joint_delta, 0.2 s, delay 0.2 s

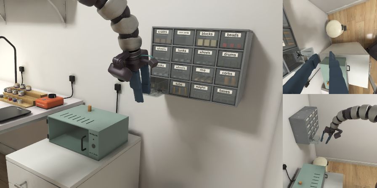R joints -45 20 25 11 -10 18 -133, 721 217 334, 26 25 -93, -66 -66 -36, 43. Torso joints 229. Camera 484 -635 585, 26 93 -25, 96 -26 5

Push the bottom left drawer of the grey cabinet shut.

R507556452434643548510501
